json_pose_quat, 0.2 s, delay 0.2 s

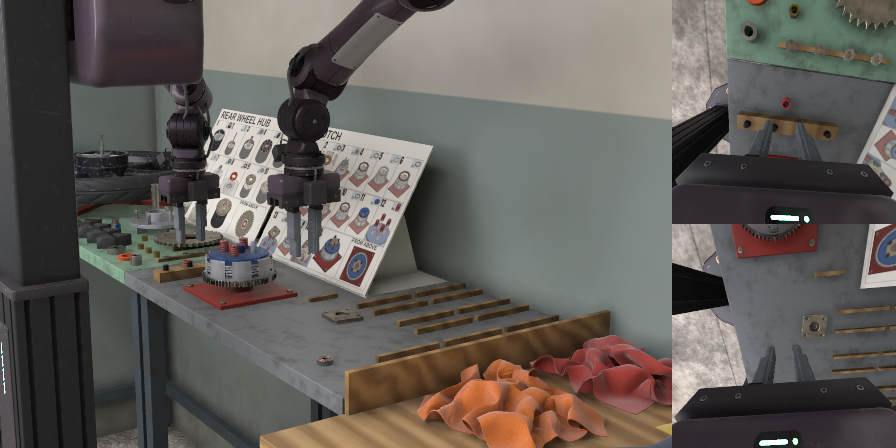R 288 -125 133, 0 0 -100, 100 0 0, 24. L 276 288 75, -1 0 -100, 100 5 -1, 32. Base. Camera -521 -1466 508, 53 82 -21, 84 -54 0
{"right": {"position": [0.288, -0.125, 0.133], "rotation": [0.001, -0.705, -0.709, -0.002], "gripper": 0.024}, "left": {"position": [0.276, 0.288, 0.075], "rotation": [0.002, -0.689, -0.725, 0.003], "gripper": 0.032}, "base": [0.000, 0.000, 0.000]}

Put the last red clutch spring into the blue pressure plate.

{"right": {"position": [0.288, -0.126, 0.132]}, "left": {"position": [0.277, 0.312, 0.051], "rotation": [0.002, -0.705, -0.709, 0.000]}}
